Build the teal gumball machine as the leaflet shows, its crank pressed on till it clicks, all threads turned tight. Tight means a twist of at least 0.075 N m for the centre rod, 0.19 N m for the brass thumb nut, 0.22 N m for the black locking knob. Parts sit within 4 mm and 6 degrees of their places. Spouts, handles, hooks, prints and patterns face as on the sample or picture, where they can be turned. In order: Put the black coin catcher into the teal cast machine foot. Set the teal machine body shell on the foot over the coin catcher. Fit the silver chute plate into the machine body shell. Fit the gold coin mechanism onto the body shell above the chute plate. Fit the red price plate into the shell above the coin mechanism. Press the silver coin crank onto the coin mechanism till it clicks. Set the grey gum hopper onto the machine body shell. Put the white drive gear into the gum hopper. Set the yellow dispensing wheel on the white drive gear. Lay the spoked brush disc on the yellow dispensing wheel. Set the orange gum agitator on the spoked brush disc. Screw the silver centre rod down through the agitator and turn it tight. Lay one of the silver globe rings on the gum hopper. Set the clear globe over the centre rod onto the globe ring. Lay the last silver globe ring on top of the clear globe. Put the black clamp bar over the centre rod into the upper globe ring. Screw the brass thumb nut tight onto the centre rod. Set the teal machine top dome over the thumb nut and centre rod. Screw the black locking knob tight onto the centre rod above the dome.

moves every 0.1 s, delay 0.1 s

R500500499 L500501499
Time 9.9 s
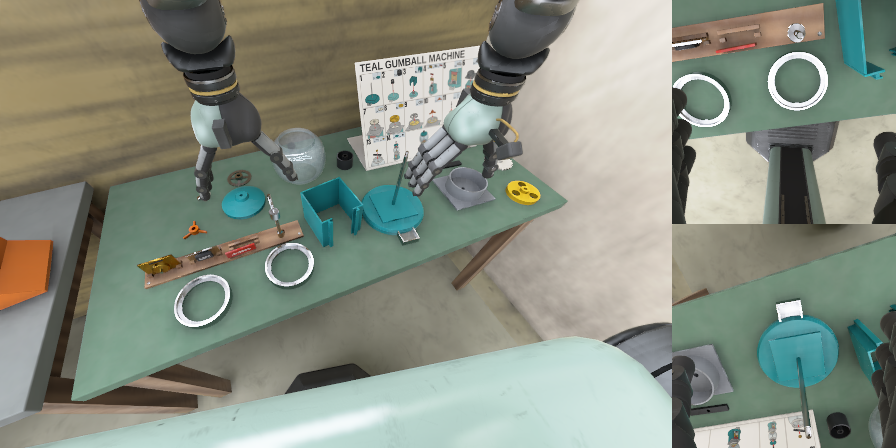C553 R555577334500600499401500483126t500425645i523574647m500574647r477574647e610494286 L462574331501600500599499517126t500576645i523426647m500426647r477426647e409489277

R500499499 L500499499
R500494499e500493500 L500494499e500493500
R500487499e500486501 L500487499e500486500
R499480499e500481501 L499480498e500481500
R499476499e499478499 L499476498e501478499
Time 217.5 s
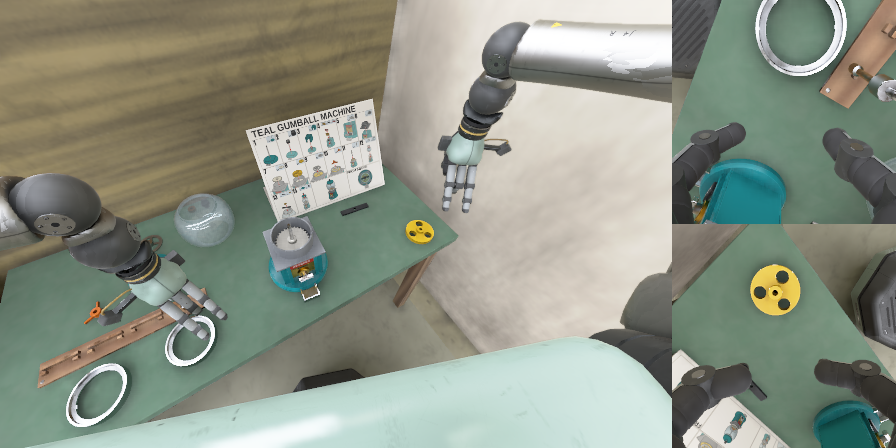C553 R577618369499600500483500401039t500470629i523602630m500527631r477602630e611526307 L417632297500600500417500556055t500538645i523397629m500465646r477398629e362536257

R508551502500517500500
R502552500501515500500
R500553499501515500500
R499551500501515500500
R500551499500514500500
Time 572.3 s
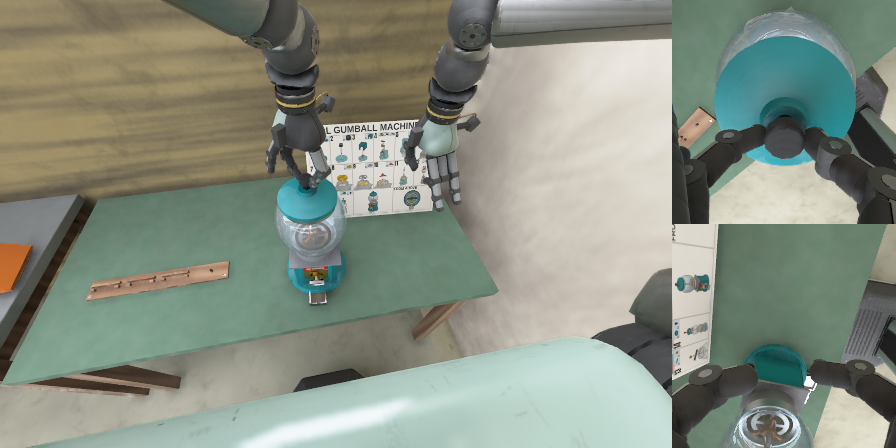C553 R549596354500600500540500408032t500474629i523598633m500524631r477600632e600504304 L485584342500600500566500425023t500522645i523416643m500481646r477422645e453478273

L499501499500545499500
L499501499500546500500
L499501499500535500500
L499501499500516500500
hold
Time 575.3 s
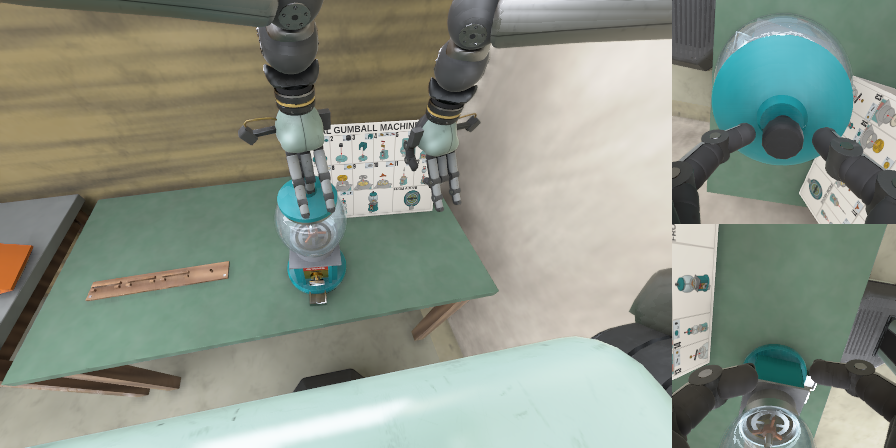C553 R550596354500600500540500408032t500474629i523598633m500524631r477600632e600504304 L485584342500600500452500588041t500530645i523400631m500472647r477397629e430496292

L499500499500471500500
hold
hold
hold
L500501498t500496500i500498498m500504500
Lt500495500m500505500
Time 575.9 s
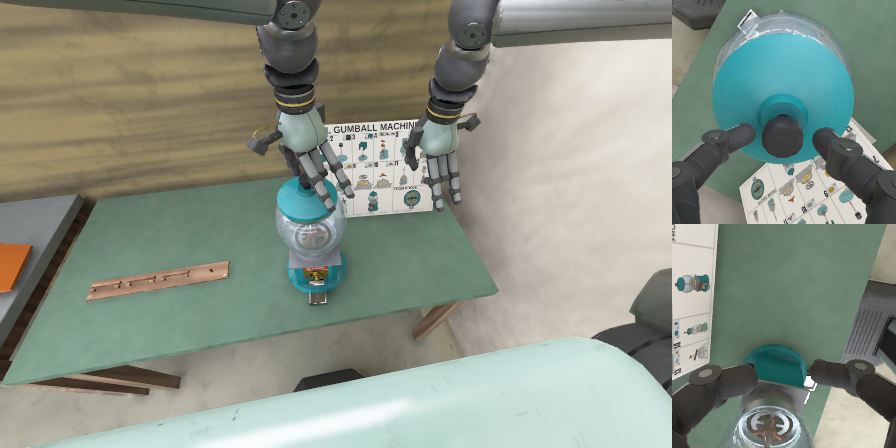C553 R550596354500600500540500408032t500474629i523598633m500524631r477600632e600504304 L485584342500600500431501572040t500529645i523400631m500472647r477397629e430497292

L501500498500501500500t500495500m500505500
L500500499500502500500t500495500m500505500
L500500499500504500500t500495500m500505500
L500501499500506500500t500495500m500505500
L499501499500509500500t500495500m500505500
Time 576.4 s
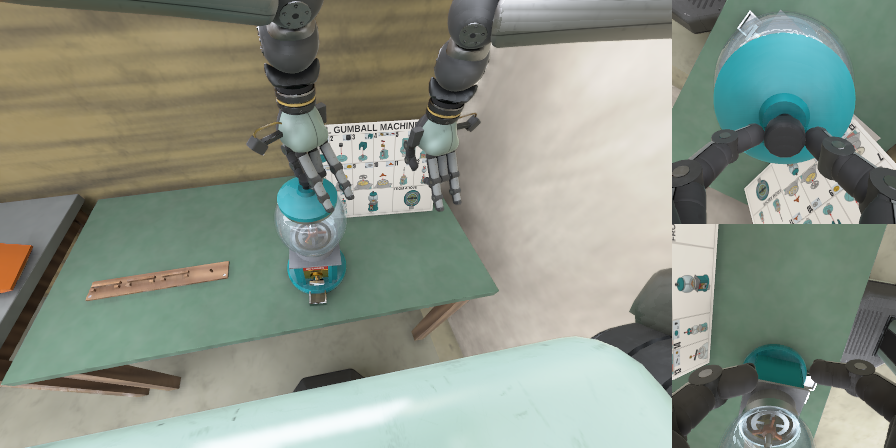C553 R550596354500600500540500408032t500474629i523598633m500524631r477600632e600504304 L485584342500600499436501576026t500523645i523400632m500479647r477397629e431496292

L499501498500514500500t500497499m500504499
L500501498500523500500t500492497i500499499m500513495r500504504
L500501498500535500500t500487495i500503502m500521491r500506505
L499501499500542500500t500485494i500506504m500523490r500506505
L499500499500543499500t500485494i500506505r500506505
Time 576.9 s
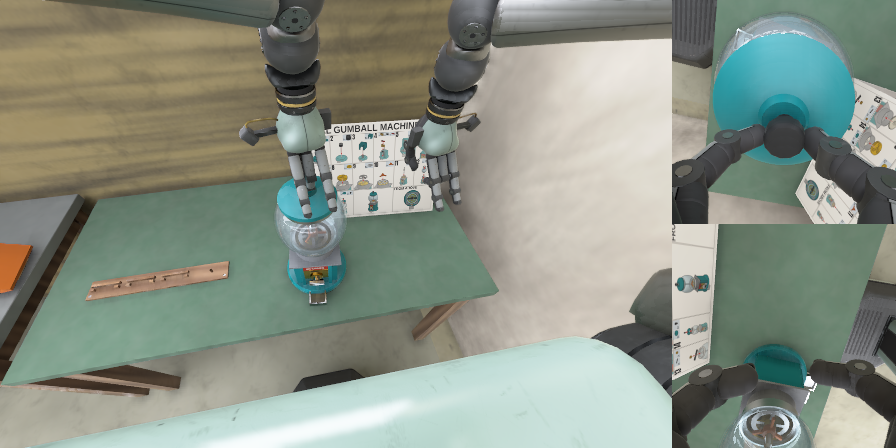C553 R550596354500600500540500408032t500474629i523598633m500524631r477600632e600504304 L485584342500600499482500598023t500521645i523406636m500481646r477402633e433493290

L499500499500545499500i500504503r500506505
L499500499500544500500i500502501r500507505
L499500499500545500500t500486495
L499500499500545500500
L499500499500544499500i500504502r500505503
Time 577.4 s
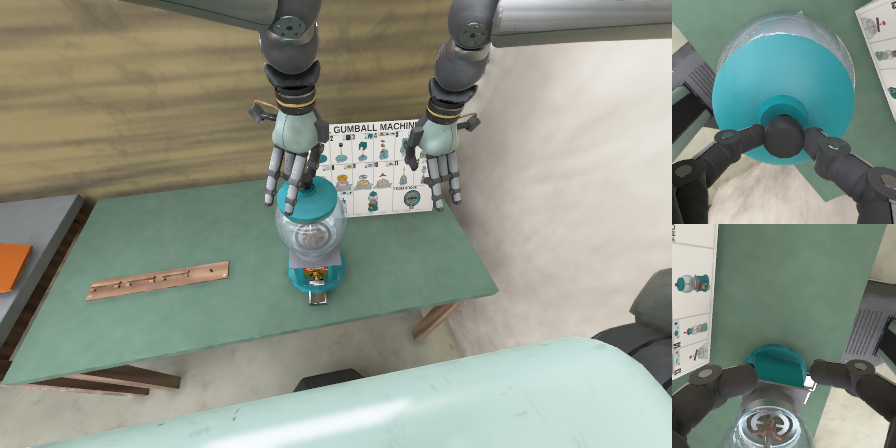C553 R550596354500600500540500408032t500474629i523598633m500524631r477600632e600504304 L485584342500600499563501578023t500521644i523411640m500481646r477410639e436489286

L499500499500544499500i500505503r500506503
L499500499500544500500i500506503r500506503
L499500499500544500500i500505503r500505502
L499501499500545499500i500504502r500505502
L499501499500544499500i500504502r500505502
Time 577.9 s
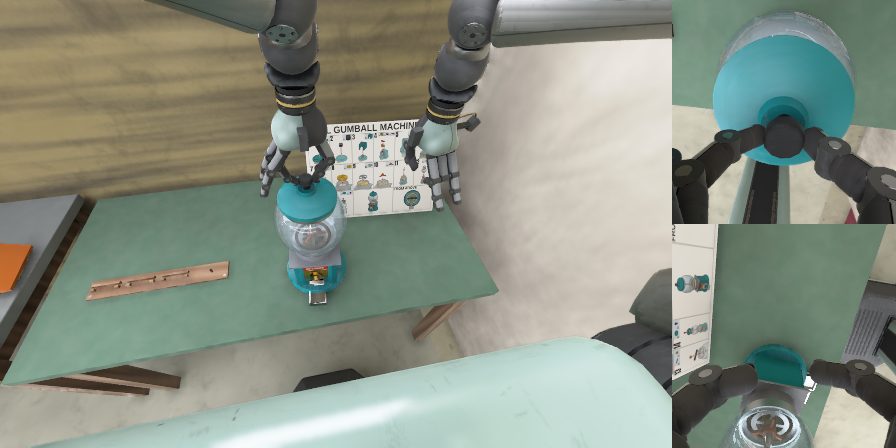C553 R549596354500600500540500408032t500474629i523598633m500524631r477600632e600504304 L485584342500600500600500504023t500521644i523418643m500481646r477418643e439484282

L499500499500544500500
L499500499500545500500
L499501499500538499500
L500500499500485500500
L500500499
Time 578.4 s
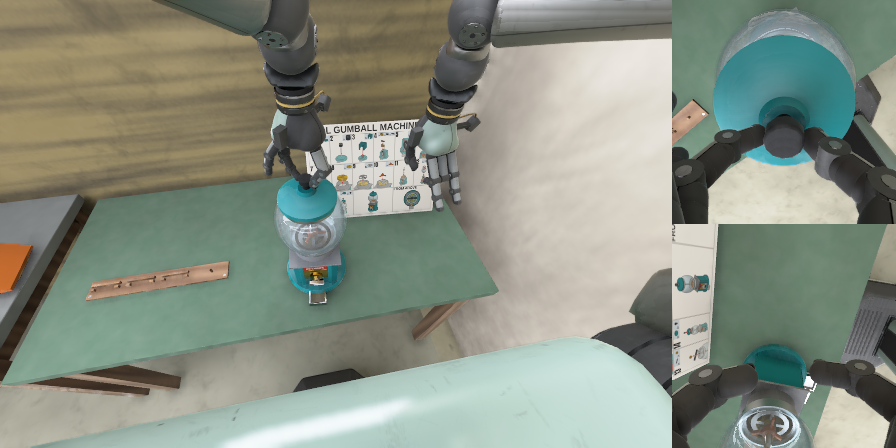C553 R549596354500600500540500408032t500474629i523598633m500524631r477600632e600504304 L485584342500600500592500460023t500521645i523420645m500481646r477422644e442483280

hold
hold
hold
L499501499500501500500t500483493i500501500m500526488
L499500499500503500500t500476489m500536481
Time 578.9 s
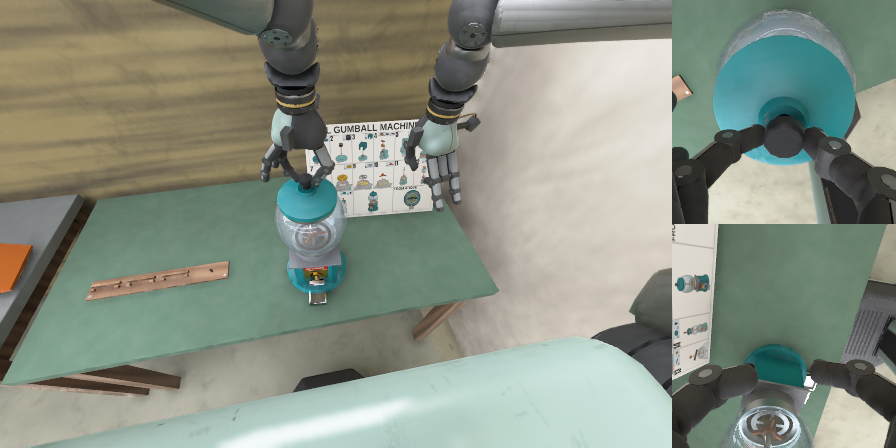C553 R550596354500600500540500408032t500474629i523598633m500524631r477600632e600504304 L485584342500600499594500467023t500521645i523421645m500481646r477422644e442483280

L500500499500505500500t500475488i500501500m500537480e497502503
L500500499500506500500e496503504
L499500499500507500500
L500500499500508500500
L500500499500509500500e498502501
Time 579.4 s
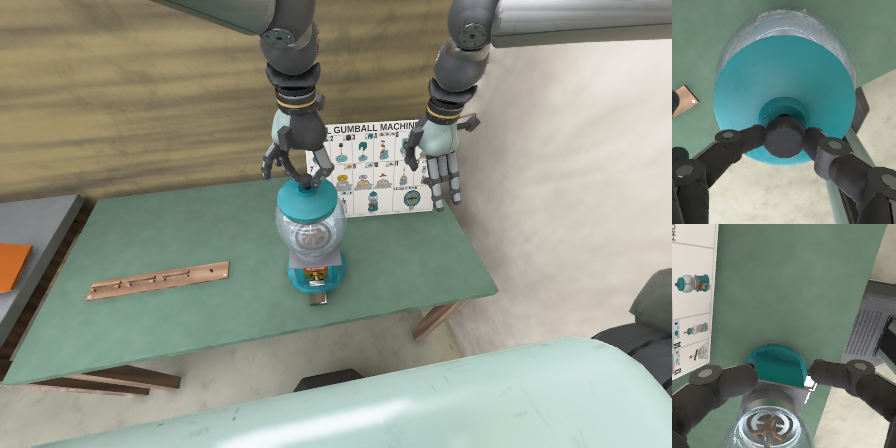C553 R550596354500600500540500408032t500474629i523598633m500524631r477600632e600504304 L485584342499600499590500456022t500521644i523422645m500481646r477422644e442483281

L499500499500510499500
Le496502502
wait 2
Lt500481492m500529486
Lt500493498m500511497
Lt500501500m500500501
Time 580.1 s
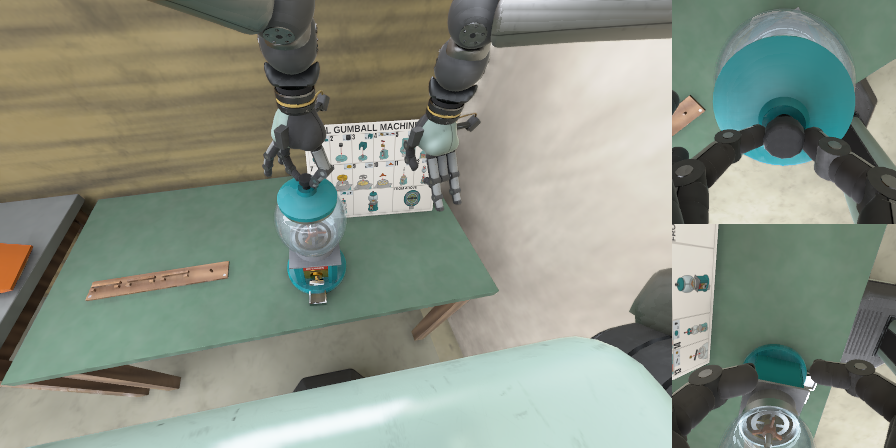C553 R550596354500600500540500408032t500474629i523598633m500524631r477600632e600504304 L485584342500600499586500449024t500522645i523422645m500480647r477422644e440484282

Lm500499500
hold
L500501499500501500500t500500499m500500499
Lt500502499m500498499
Lt500507500i500492496m500493500r500492496
Lt500510500i500484491m500490500r500487493
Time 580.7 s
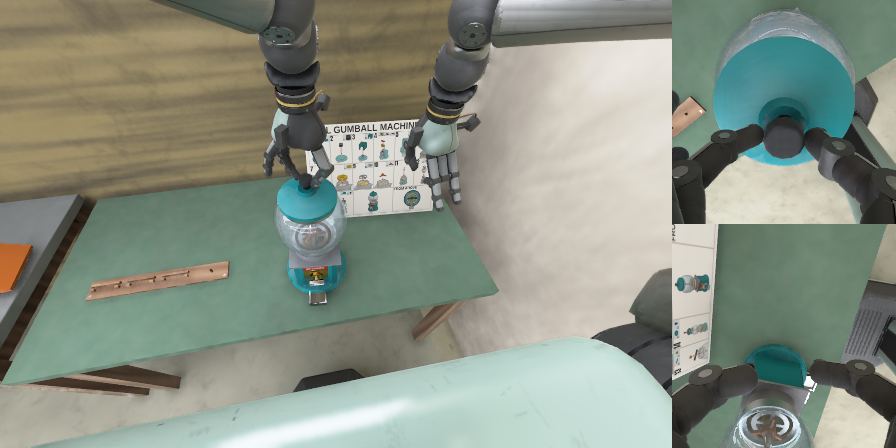C553 R550596354500600500540500408032t500474629i523598633m500524631r477600632e600504304 L485584342500600499585500448030t500525644i523421644m500477646r477421644e441484281

Lt500507501i500483490m500493501r500486492
Li500485490r500487492
Li500490492r500489492
L499500498i500493494r500491493
L499498498m500501500r500494495
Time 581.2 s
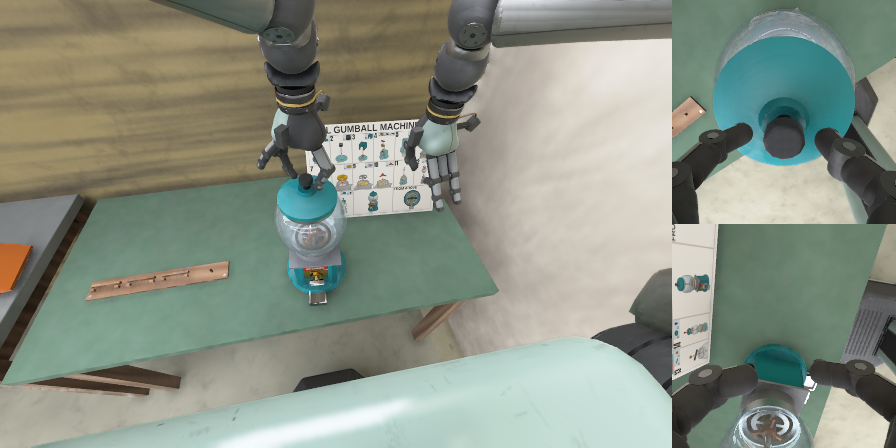C553 R550596354500600500540500408032t500474629i523598633m500524631r477600632e600504304 L485584342500600499585500448044t500532645i523400631m500470647r477402632e440484281

L500494499i500497498r500496497
L500490499
L500487498
L500483498
L499479499
